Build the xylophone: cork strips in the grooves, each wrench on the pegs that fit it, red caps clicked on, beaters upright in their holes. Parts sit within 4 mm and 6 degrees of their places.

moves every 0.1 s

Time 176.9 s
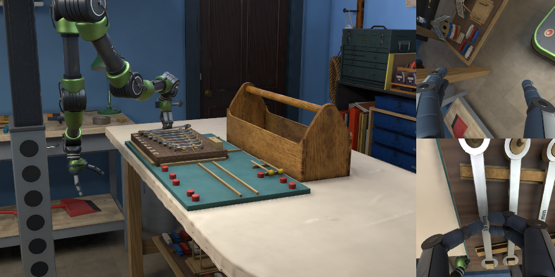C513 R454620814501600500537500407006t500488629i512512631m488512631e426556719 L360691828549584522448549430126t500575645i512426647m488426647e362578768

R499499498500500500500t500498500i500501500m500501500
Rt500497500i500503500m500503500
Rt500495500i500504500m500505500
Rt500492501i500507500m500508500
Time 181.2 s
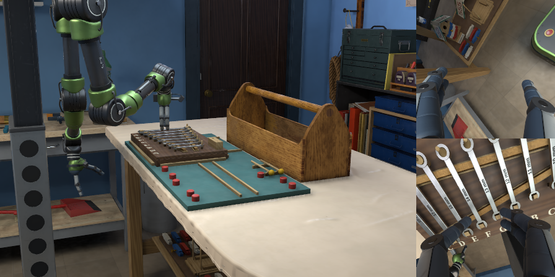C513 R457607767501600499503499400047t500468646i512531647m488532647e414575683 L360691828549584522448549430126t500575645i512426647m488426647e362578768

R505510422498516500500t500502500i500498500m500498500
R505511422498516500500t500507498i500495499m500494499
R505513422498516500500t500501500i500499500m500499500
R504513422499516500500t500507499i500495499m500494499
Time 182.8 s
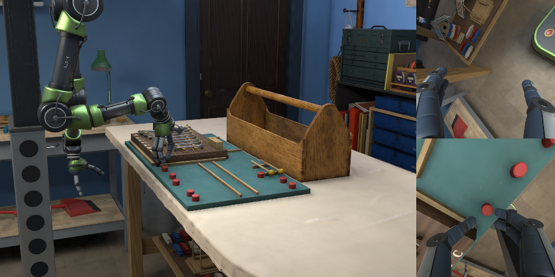C513 R462623699498600496456495410032t500475645i512524647m488524647e376573653 L360691828549584522448549430126t500575645i512426647m488426647e362578768

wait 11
R500501500
hold
hold
hold
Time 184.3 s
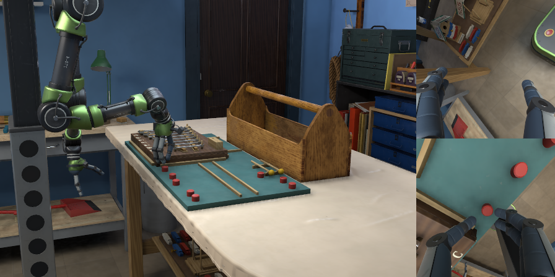C513 R462623699498600496456495410032t500475645i512524647m488524647e376573653 L360691828549584522448549430126t500575645i512426647m488426647e362578768

R502508498
R503516497
R503520496
R502519497t500503500i500496500m500495500
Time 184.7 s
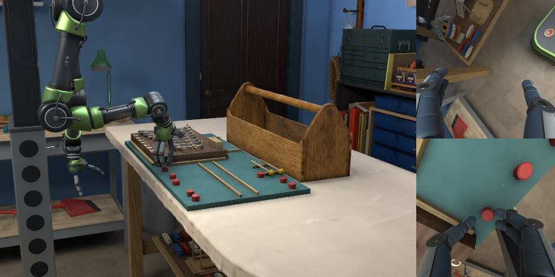C513 R463627699498600496456495410032t500475645i512524647m488524647e376573654 L360691828549584522448549430126t500575645i512426647m488426647e362578768

R501514498t500504500i500495500
R500509499t500504500i500495500m500495500
R500505500t500504500i500495500m500495500
Rt500504500i500495500m500495500
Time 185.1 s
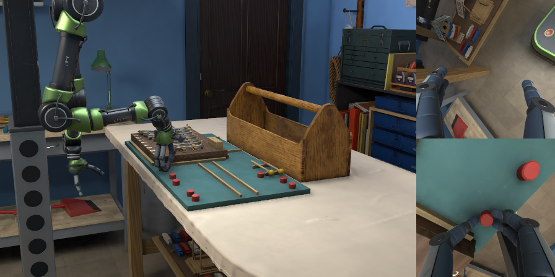C513 R463630698498600496456495410021t500480645i512518647m488517647e376573654 L360691828549584522448549430126t500575645i512426647m488426647e362578768

R500501500t500504500i500495500m500494500
Rt500499500i500495500m500494500
Rt500502499i500498499m500497499
Rt500508497i500495497m500495497
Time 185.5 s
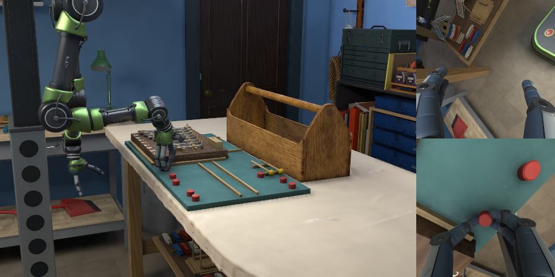C513 R464631699498600496456495410018t500480645i512515647m488514647e376573654 L360691828549584522448549430126t500575645i512426647m488426647e362578768

Rt500514495i500493497m500493496
Ri500492497m500492496
hold
Ri500491497m500491497
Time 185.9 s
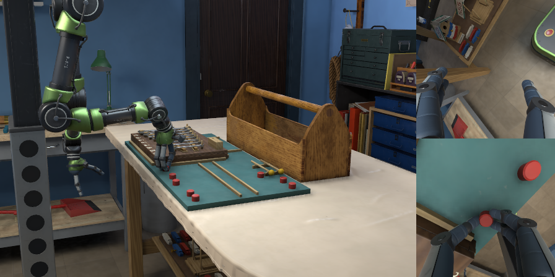C513 R464631699498600496456495410016t500482645i512515646m488514646e376573654 L360691828549584522448549430126t500575645i512426647m488426647e362578768

R499494499
R499484499
R500469499
R500454499
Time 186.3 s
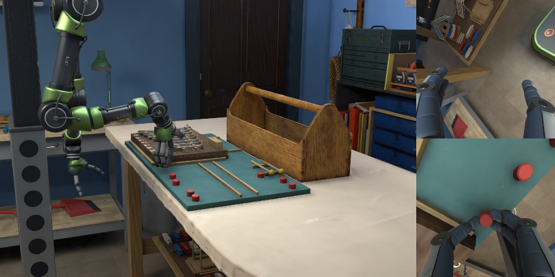C513 R463625698498600496456495410015t500482645i512515646m488514646e376573654 L360691828549584522448549430126t500575645i512426647m488426647e362578768

R500445499
R499443499
R499450500
R499460500
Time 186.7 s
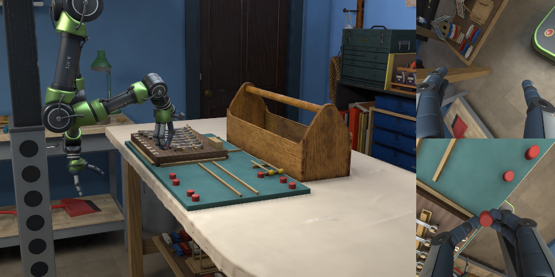C513 R463610698499600496456496410015t500482645i512515646m488514646e378574655 L360691828549584522448549430126t500575645i512426647m488426647e362578768

R500473500
R500485499
hold
hold
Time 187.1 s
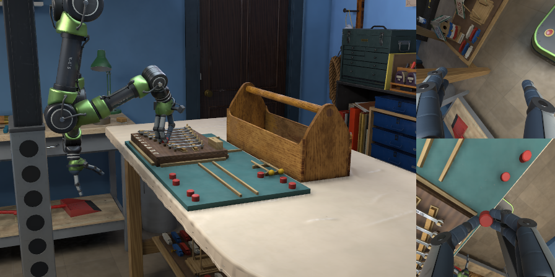C513 R463603698498600496456495410015t500482645i512515646m488514646e381575656 L360691828549584522448549430126t500575645i512426647m488426647e362578768

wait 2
R499502499 L500502500
R499508499e500508500 L500508500e500508500
R499517499e500517500 L500517500e500517500
R500527500e500525500 L500526499e500525501
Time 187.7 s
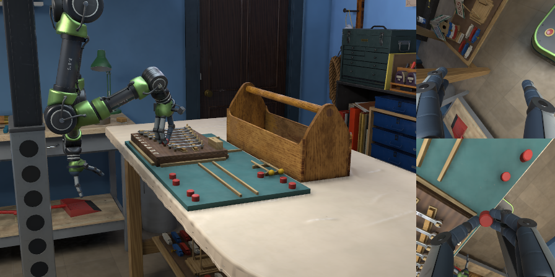C513 R463604698498600496456495410015t500482645i512515646m488514646e380576656 L360692828549584522448549430126t500575645i512426647m488426647e362579768

R500533500e499528499 L499533499e498528505
R500534500e499528499 L499533499e499528504
R499531499e499528500 L499531500e499528503
R499529499e500528500 L500528500e500528500
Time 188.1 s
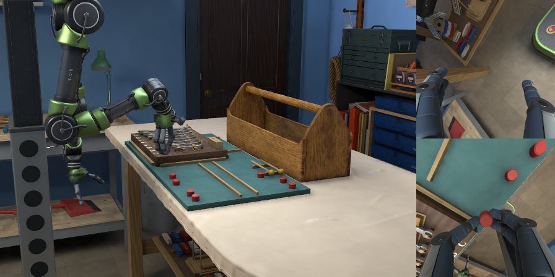C513 R463616698498600496456495410015t500482645i512515646m488514646e380585656 L360704828550584522448549430126t500575645i512426647m488426647e362588769

R500526499e501529500 L500526500e501528498
R500521499e503529501 L500521500e502529493
hold
hold
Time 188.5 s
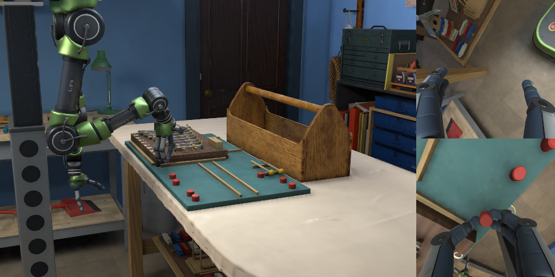C513 R463623698498600496456495410015t500482645i512515646m488514646e380594656 L360711828549584522448549430126t500575645i512426647m488426647e362597768

hold
hold
hold
R499499501
R500492505
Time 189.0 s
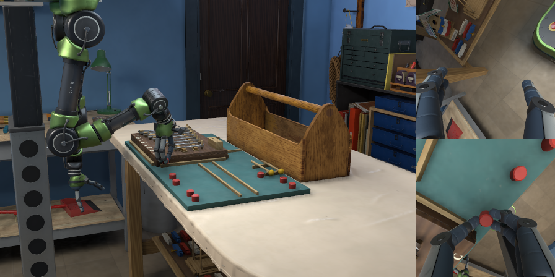C513 R463623698498600496456495410015t500482645i512515646m488514646e381595656 L360711828549584522448549430126t500575645i512426647m488426647e362598768

R501484512500499500500
R504478528500497500500
R505477544500496500500
R507479559500495500500
